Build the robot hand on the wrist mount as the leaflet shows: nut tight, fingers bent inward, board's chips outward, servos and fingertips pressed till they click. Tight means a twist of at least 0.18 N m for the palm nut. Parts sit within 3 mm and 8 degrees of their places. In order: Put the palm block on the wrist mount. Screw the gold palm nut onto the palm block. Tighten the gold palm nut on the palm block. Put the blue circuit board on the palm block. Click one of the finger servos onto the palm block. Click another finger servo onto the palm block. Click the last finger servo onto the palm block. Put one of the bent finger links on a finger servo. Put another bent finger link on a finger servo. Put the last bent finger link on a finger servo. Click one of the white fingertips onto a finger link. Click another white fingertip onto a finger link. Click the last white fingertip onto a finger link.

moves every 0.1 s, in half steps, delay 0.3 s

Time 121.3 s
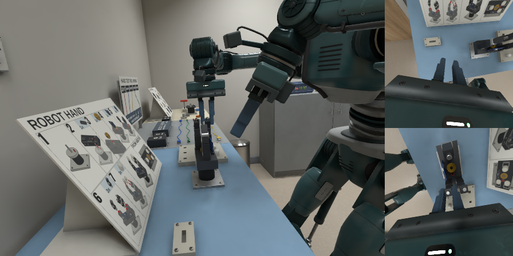C513 R508533407499600500400499497016e532486478 L519527346452587515530500595018e592489280

hold
R500494500
R500482500
R498472501500502500500
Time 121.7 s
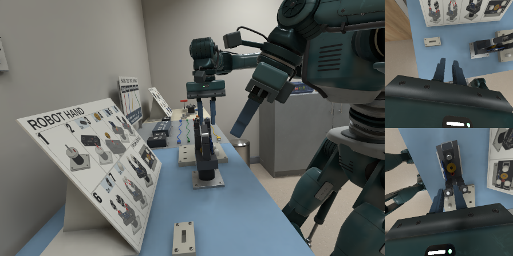C513 R508533407499600500400499497024e532486478 L519527346452587515530500595018e592489280

R500466503497504500500
R503474508494510499516
R507492520494516499500
R511512529491522501500
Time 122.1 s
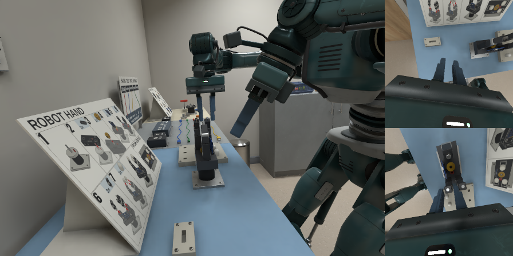C513 R508528407499600499400499499024e532483478 L519527346452587515530500595018e592489280

R513526535488528501500
R515534538487532502500
R515538538487534502500
R514540537485534503500
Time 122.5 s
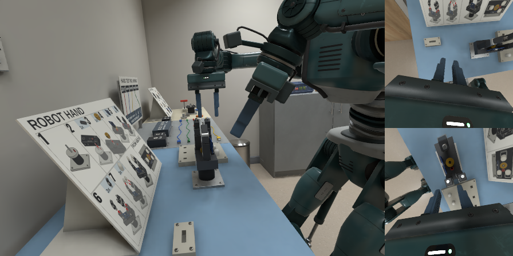C513 R510529413498600493401499515040e534486488 L519527346452587515530500595018e592489280

R513540535486534505500
R511540536486534505500
R510542535489534505500
R510544535489534505500
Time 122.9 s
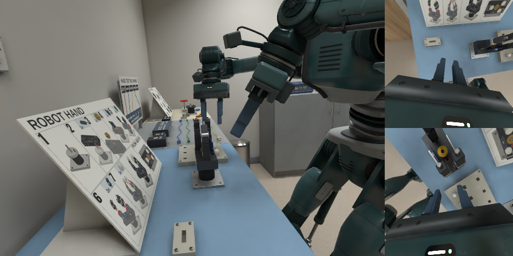C513 R513538421492598483408499539040e539492501 L519527346452587515530500595018e592489280

R510542535489534508500
R510542535489534508500
R509544533490534510500e535522539
R507544530490532510500e533520533
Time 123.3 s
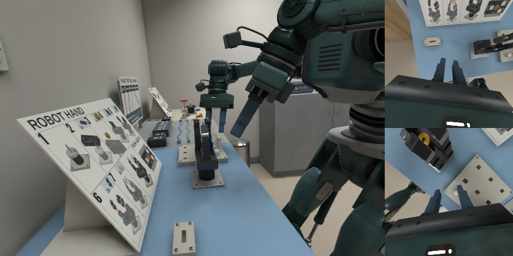C513 R515546428484596479419499559040e544497510 L519527346452587515530500595018e592489280

R505540524491528509500e529520526
R503532518493522507500e522518516
R500522510496514505500
R499512506500508503500
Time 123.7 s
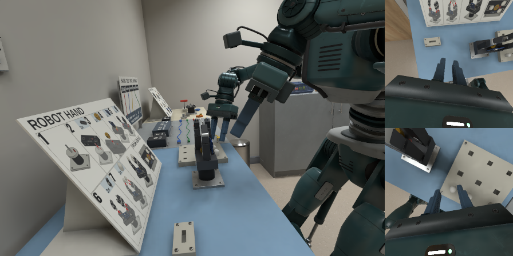C513 R517556435470592477438500579040e554503520 L519527346452587515530500595018e592489280

hold
R500502500
hold
hold
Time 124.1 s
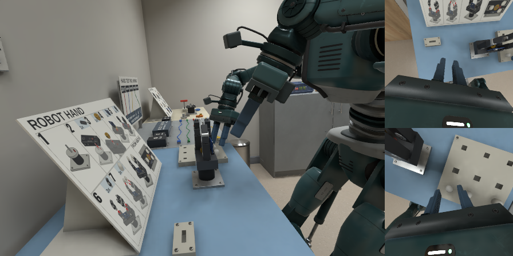C513 R517559437466591478444499583040e555504521 L519527346452587515530500595018e592489280

hold
R499510498
R496522498
R495530496
R495532496
R495528496
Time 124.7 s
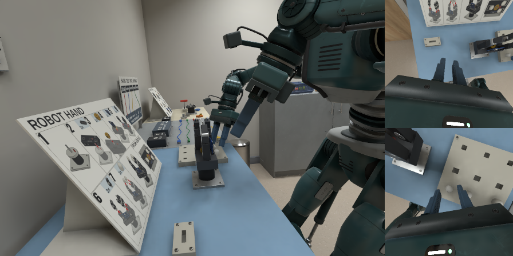C513 R516560437466591478444499583040e555505521 L519527346452587515530500595018e592489280

R498522497
R499510498
hold
R500500500
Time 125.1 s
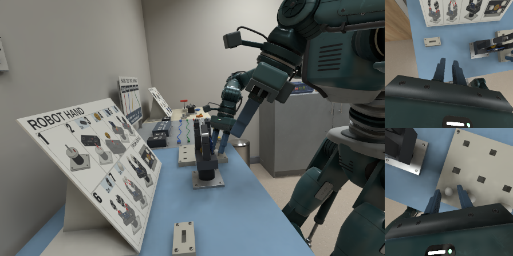C513 R515567436466591478444499583040e555509519 L519527346452587515530500595018e592489280

R500500500500500500460
hold
hold
hold
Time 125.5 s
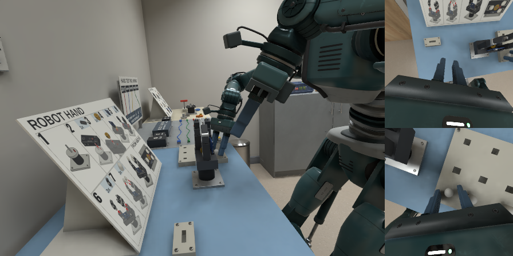C513 R515568436466591478444499583036e555509519 L519527346452587515530500595018e592489280

hold
hold
hold
hold
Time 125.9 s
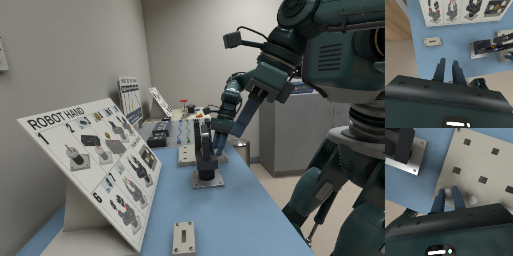C513 R515568436466591478444499583020e555509519 L519527346452587515530500595018e592489280

R500488500497502500500
R498470497496504498500
R495444489493508497500
R490422480491512494500
R486406471487516492500e475464486
R483398463485518493500e471460484
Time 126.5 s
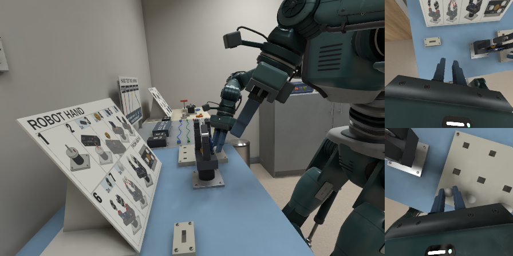C513 R515562435466591476447502585020e555507519 L519527346452587515530500595018e592489280

R481396460484520494500e470462475
R480396455484520494500
R480398448484518494500
R479404444484518494500
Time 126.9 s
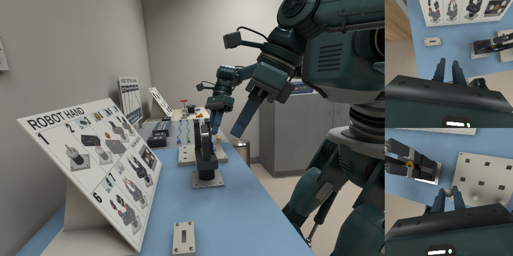C513 R512540427467590471459514590020e549499515 L519527346452587515530500595018e592489280

R476412433482518496500
R477424423482518496500
R482456420483518497500
R486490419484516499500
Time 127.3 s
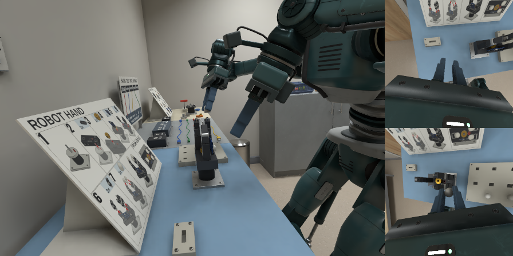C513 R508521417466587465471526592020e543494508 L519527346452587515530500595018e592489280

R490528428486514501500
R494550440487514499500
R498548460490510500500
R499534478493506500500e500514493
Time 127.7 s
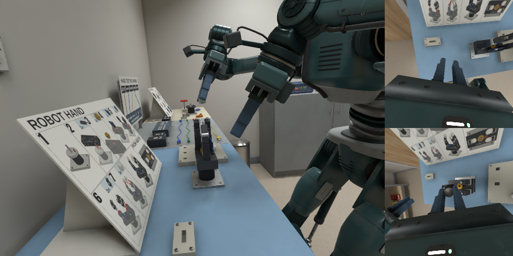C513 R504514399463584459483537591020e536491494 L519527346452587515530500595018e592489280

R501516492e501506502
R502504499
hold
hold
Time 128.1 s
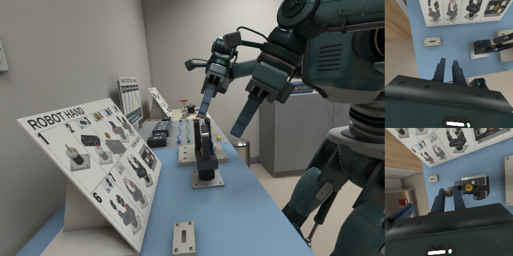C513 R504523392461581456489543590020e535497488 L519527346452587515530500595018e592489280

hold
hold
R500500503
hold
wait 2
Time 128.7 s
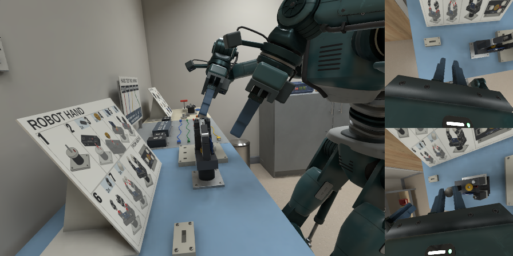C513 R504523392461581456489543590020e535497488 L519527346452587515530500595018e592489280

R500504497
R499508496
R500512493
R500514493
R501512494
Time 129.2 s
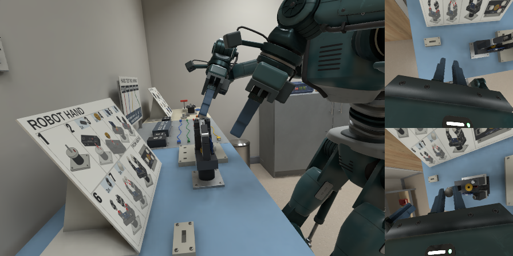C513 R504524392461581456489543590020e535497488 L519527346452587515530500595018e592489280

R502510496
R500508497
R499506498500500500500
R500506500
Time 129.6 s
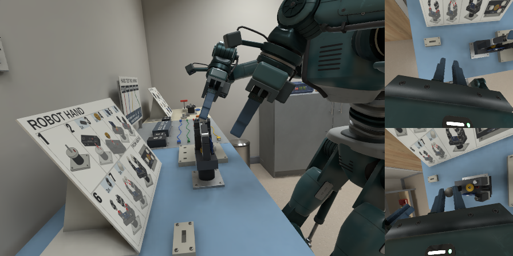C513 R504526391461581456489543590020e535498487 L519527346452587515530500595018e592489280

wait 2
R500512497
R501520492
R501524492
R501526492
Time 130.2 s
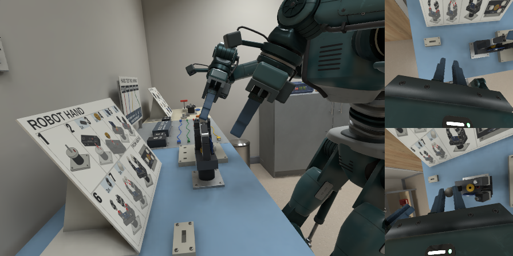C513 R504526390460580456489544589020e535499487 L519527346452587515530500595018e592489280

R501520494
hold
R501520494
hold
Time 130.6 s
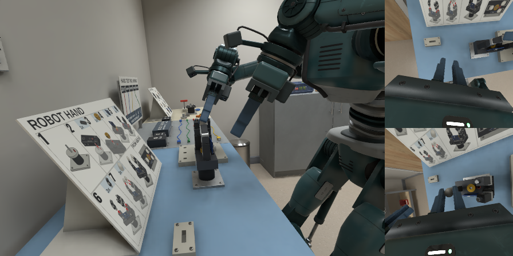C513 R504528390459580456489544589020e535500486 L519527346452586515530500595018e592489280

R500514497
R500510500
R501506502
R501502502
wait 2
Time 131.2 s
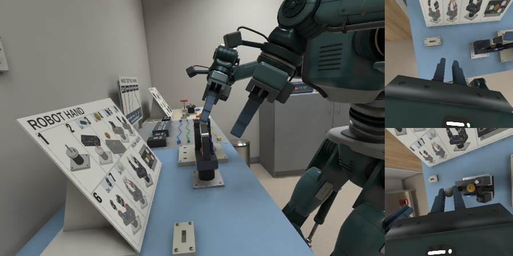C513 R504528390460580456489543589020e535500487 L519527346452587515530500595018e592489280

R501500502500500500510
R501500502500500500508
R498500501
hold
R500494503
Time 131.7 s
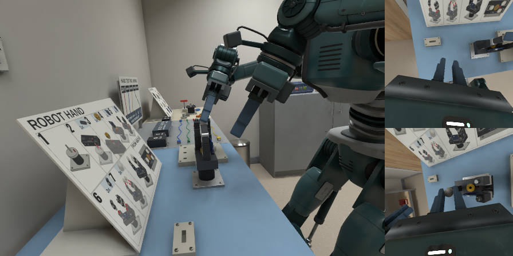C513 R504528390460581456489543589026e535500487 L519527346452587515530500595018e592489280

R500486507
R499474513503500500500
R500462520504498502500
R501458536505494504512
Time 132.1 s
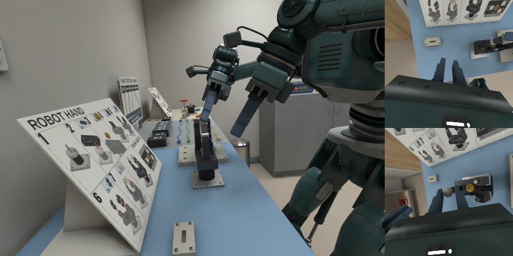C513 R504527390460581456489543589028e535499487 L519527346452587515530500595018e592489280

R504464556511490505500
R509482575512486506500
R516508587513484508500
R519532592514484509500
